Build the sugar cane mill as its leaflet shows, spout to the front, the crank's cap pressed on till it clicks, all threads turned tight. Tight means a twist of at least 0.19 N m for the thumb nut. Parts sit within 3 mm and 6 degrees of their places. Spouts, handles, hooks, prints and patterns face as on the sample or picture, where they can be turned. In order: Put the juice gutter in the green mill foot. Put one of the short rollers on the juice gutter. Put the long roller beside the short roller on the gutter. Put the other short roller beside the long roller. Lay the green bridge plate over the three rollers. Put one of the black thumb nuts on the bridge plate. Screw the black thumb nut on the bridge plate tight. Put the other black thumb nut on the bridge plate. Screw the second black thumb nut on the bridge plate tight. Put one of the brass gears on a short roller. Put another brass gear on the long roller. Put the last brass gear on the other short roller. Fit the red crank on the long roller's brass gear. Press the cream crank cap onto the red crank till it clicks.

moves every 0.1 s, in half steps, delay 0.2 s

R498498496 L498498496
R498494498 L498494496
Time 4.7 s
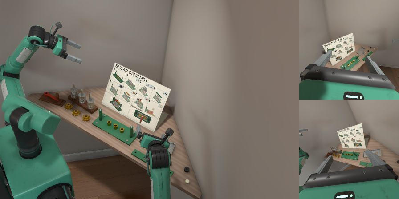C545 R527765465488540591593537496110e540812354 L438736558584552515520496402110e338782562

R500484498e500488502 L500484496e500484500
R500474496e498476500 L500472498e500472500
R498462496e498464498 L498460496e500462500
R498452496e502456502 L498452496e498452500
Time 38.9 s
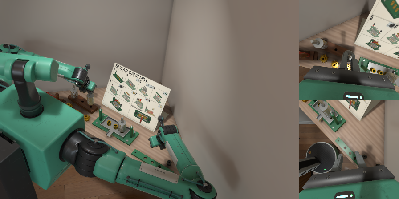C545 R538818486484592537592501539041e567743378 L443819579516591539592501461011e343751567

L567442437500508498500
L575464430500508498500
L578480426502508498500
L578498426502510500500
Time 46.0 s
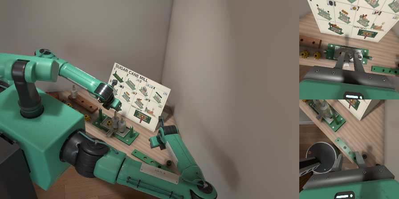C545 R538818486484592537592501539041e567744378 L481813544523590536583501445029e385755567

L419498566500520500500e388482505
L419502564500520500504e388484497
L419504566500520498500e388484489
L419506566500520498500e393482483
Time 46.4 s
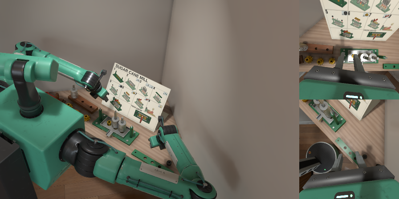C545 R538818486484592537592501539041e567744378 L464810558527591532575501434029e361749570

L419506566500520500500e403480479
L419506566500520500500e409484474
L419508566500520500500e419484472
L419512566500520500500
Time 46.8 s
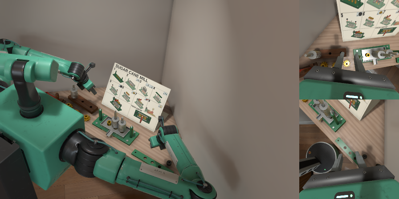C545 R538818486484592537592501539041e567744378 L446812573533591527564500423033e337745567

L421514566500520500500
L423516562500518500500
L429522557500516500500
L440526549500516500500
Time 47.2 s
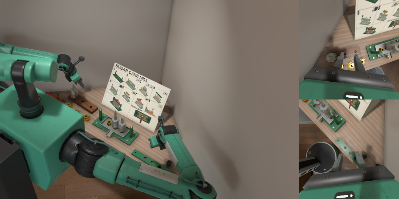C545 R538818486484592537592501539041e567744378 L429815588536591521551500414033e319742560

L458528532500512500500
L479526515e496498498
L492514504
L498502500502500500500
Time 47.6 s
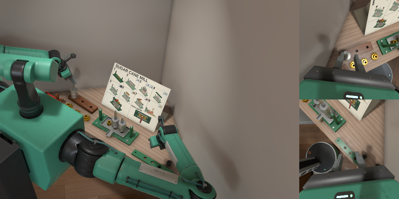C545 R538818486484592537592501539041e567744378 L416821599539591516541499409033e312743556

hold
hold
hold
hold
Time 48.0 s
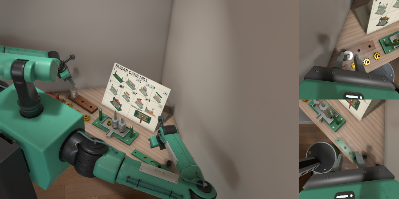C545 R538818486484592536592501539041e567744378 L415823600539591517541500409033e312742556

hold
L502498496
hold
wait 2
L498510498500498500500
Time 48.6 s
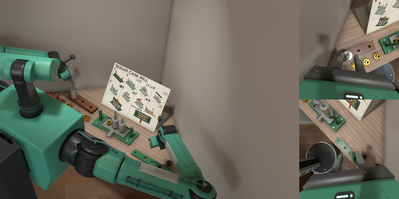C545 R538818486484592537592501539041e567744378 L415823600539591517541500409033e312742556

L496522498500496500500
L498530498500496502500
L498532500
L498526500
L498518498
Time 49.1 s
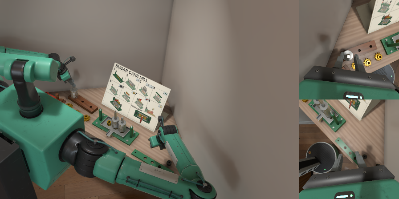C545 R538818486484592537592501539041e567744378 L415827599538591518543500410033e313744556

L500508498
L500502498
hold
L498498498500500500467
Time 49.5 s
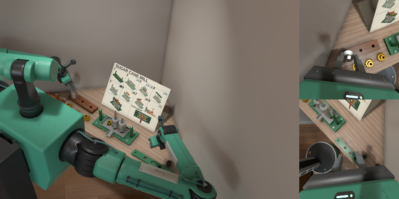C545 R538818486484592537592501539041e567744378 L415832600537591518543500410033e314745557

hold
hold
hold
hold
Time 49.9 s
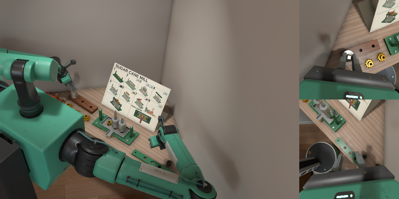C545 R538818486484592537592501539041e567744378 L415832600537591518543500410011e314746557

hold
L500478498
L502458496
L515438487502504498500
L527428469502510498500
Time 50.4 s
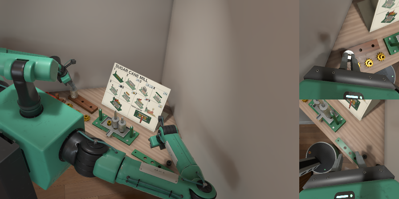C545 R538818486484592536592501539041e567744378 L415830600537591517543500410011e314745556

L548430454500518498500
L563438443500524498500e531486520
L571446437500526498500e541488524
L571450435500526500500e545494524
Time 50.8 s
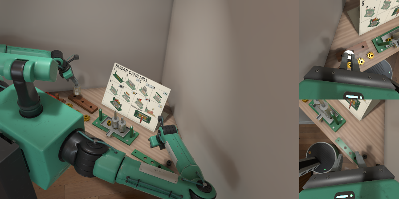C545 R538818486484592537592500539041e567743378 L423816592539591513534499406011e314742557

L571452435502526500500e551492526
L571454433502526498500e557488527
L571458433500526498500
L571460433500526498500
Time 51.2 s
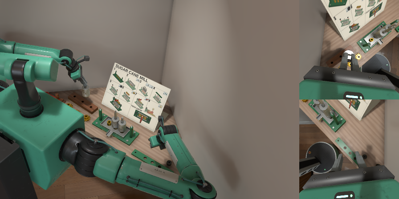C545 R538818486484592536592501539041e567743378 L439806579541591506514500401011e323740562

L573468431500526498500
L573474431500528498500
L573490431500528500500e583500520
L571510433500526500500e585508516
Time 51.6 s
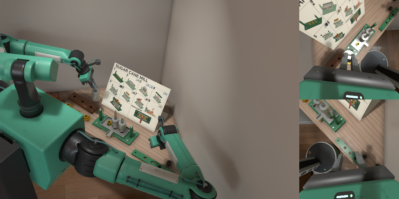C545 R538818486484592536592501539041e567743378 L455800564542591497494500400011e337739568

L561540443500522498500e574522510
L546564456500518498500
L525572473500512500500
L509572486500506500500
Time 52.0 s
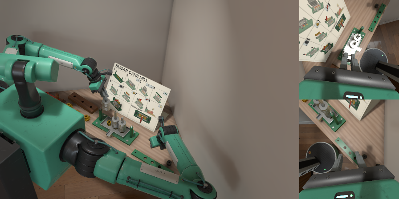C545 R538818486484592537592501539041e567744378 L471806550541591489475500403011e355741571

L500556494
L496534498
L496512500
L496500500
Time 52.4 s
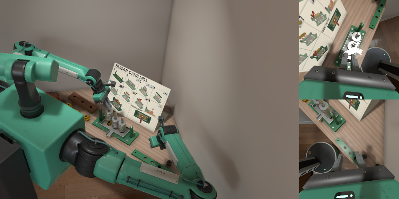C545 R538818486484592537592501539041e567744378 L474821547540591488471500404011e362750570

hold
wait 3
L494494500
hold
hold
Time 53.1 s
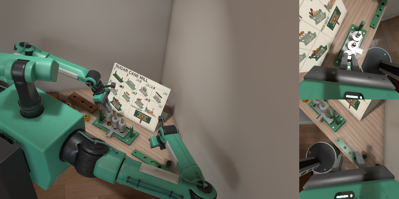C545 R538818486484592537592501539041e567744378 L474822548540591488471500404011e362751570

hold
L498498498
L498502498
L498504498
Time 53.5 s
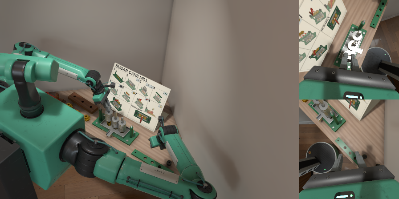C545 R538818486484592537592501539041e567744378 L473822548540591488471500404011e361751570

L498504498
L498504498
L498504498
L496504500
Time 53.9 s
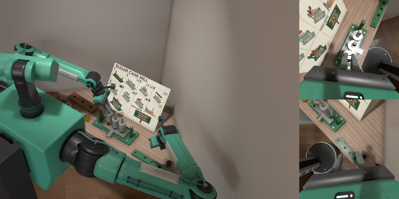C545 R538818486484592537592501539041e567744378 L474824547540591488471500404011e362752570

L496504500
L496504500
L498504500
L498504500
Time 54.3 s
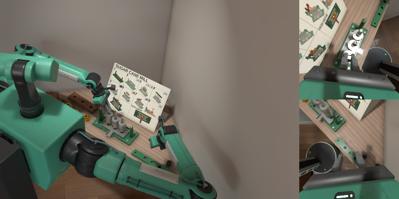C545 R538818486484592537592501539041e567744378 L474826547540591487471500404011e362753570

L496504498
L496502500
hold
L498496500
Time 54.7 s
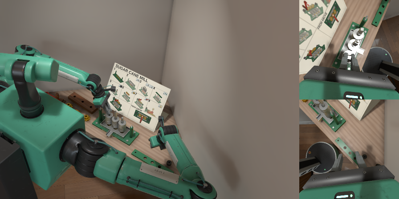C545 R538818486484592537592501539041e567744378 L474829547540591488471500404011e362754569

hold
hold
L498498500500500500518
hold
L496498498
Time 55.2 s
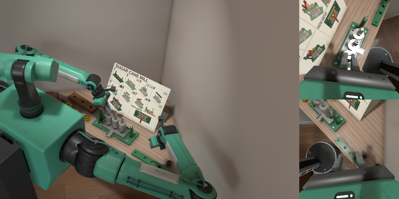C545 R538818486484592537592501539041e567744378 L474829547540591487471500404013e363754569

hold
hold
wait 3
L498480498
L494460500e494474506
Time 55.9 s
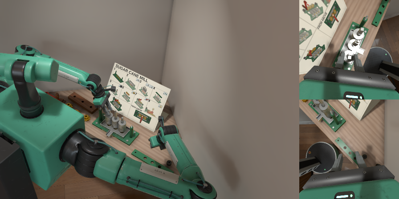C545 R538818486484592537592501539041e567744378 L474828547540591487471500404029e363754569

L482448507500496500500
L465448514500494500500
L441458525500488500500
L420470536500484500500
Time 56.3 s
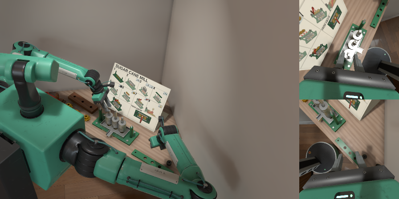C545 R538818486484592537592501539041e567744378 L471820549540591488473500404029e360750570

L410480540500482500500
L408484542500482500500e409482480
R498508498500494500500 L408488542500482500500e409478476
R498520498500486500500 L410492540500482500500
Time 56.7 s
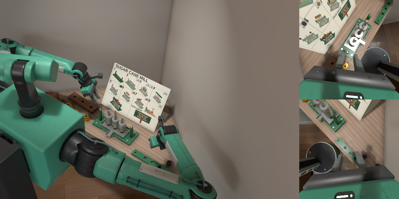C545 R538818486484592537592501539041e567744378 L454814557541591493485500401029e343745568

R498536498500476500500 L410494540500482502500
R496550498500470500519 L410494542500482502500
R496558498500468500500 L410496542500482500500
R496560498500466500500 L410498542500482500500
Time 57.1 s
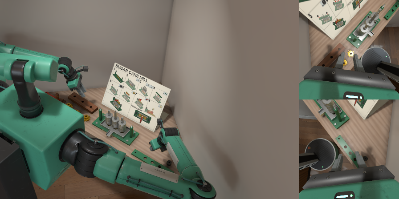C545 R538824485479592534586501551043e567745379 L434812566541591499499500400029e323742562

R496562496500464500500 L408502542500480500500
R496560496502466500500 L410504540500482500500
R496556498502470500500 L420510536500484502500
R498550498500474500500 L434518531500486502500
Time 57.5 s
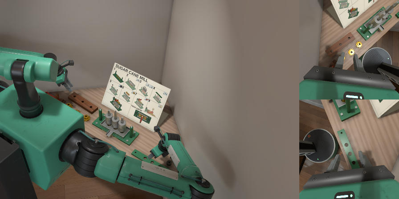C545 R537838485470591527569501572060e568750385 L414812576541591505513500401029e305739551

R498538498500480500500 L457522520500490500500
R498524498500486498500 L478522509
R498512496 L490512502
hold
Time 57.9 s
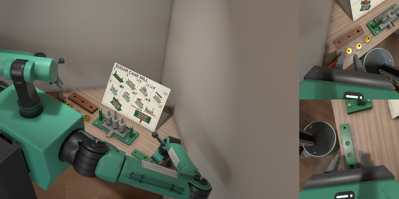C545 R537848485465591522555501583060e567756390 L402817582541591509522499402029e297738544

hold
hold
hold
hold
L502498498
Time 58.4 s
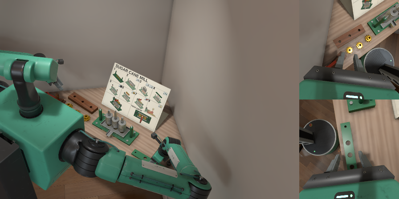C545 R536849485466592521554501584060e567757391 L401818582540591509522500402029e296739544

R502498498 L502498496
hold
L500500498
hold
hold
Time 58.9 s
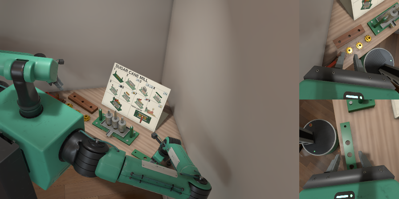C545 R537849485466592521554501584060e567757391 L402818582540591509522500402029e297739544

R500516498e502502510
R500532498 Le502492504
R500534500
R500528498
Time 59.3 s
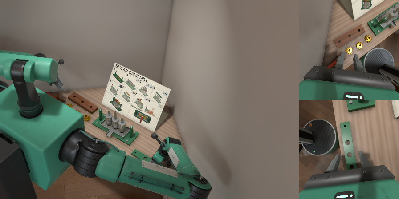C545 R537851484466592521554501584060e567757392 L402818582540591509522500402029e297739544

R500516498
hold
hold
R498498498500500500460
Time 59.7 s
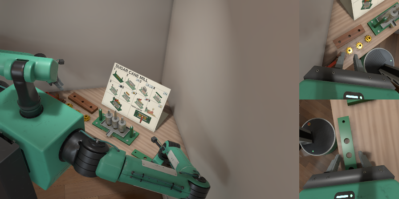C545 R537857484466592521554501584060e567759394 L402818582540591509522500402029e297738544

R500498498500500500460
R500498498500500500460
R500498498500500500490
R498498498500500500490
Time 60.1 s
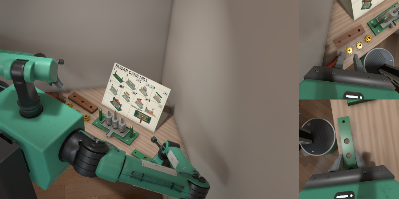C545 R537857484466592521554501584037e567759394 L402818582540591509522500402029e297738544

R498498500500500500490
hold
R500498498
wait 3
R494478502
R484454507
R463436522
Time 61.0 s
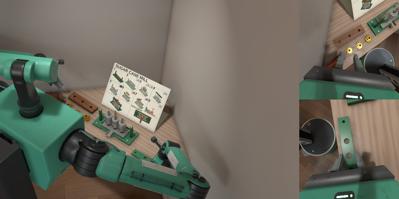C545 R537857484466592521554501584037e567759394 L402818582540591509522500402029e297738544

R442428533
R428430543 L498498498
R422436544
R422438546
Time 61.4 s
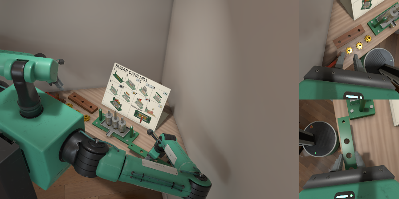C545 R529845489466592521554501584037e568756395 L402818582540591509522500402029e297738544

R422440548e501498566
R420444548e498498574
R418444548e494502578
R418446548e490502582
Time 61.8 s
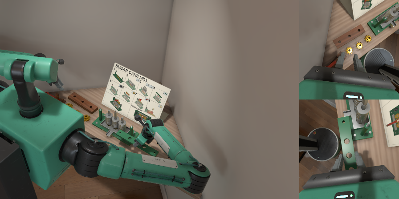C545 R512832500466592521554501584037e568756407 L402818582540591509522500402029e297738544

R420446548502498502500e486498583
R423446552
R425448557
R429452565
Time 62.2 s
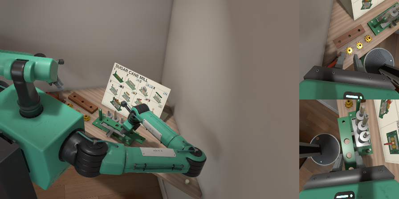C545 R494820512465591521553501585037e566756425 L402818582540591509522500402029e297738544

R441460569
R473482571
R507502568
R523514555
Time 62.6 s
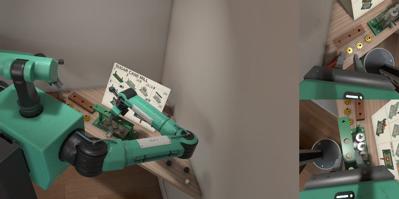C545 R479811526465591521553501585037e560756446 L401818582540591509522500402029e297738544

R526518539
R517520521
R508520506
R502512498
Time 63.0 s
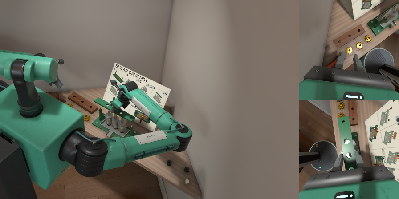C545 R482814540465591521553501585037e556757453 L402818582540591509522500402029e297738544

hold
hold
hold
hold
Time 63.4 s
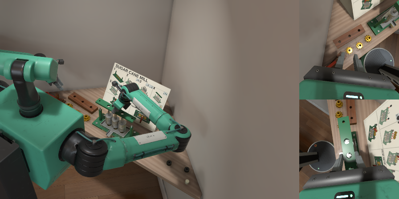C545 R483817541465591521553501585037e555759453 L401818582540591509522500402029e297738544

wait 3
R502498496
R504504498500498498500
R502508498
R500508498500500500500
R500506496
R500506496
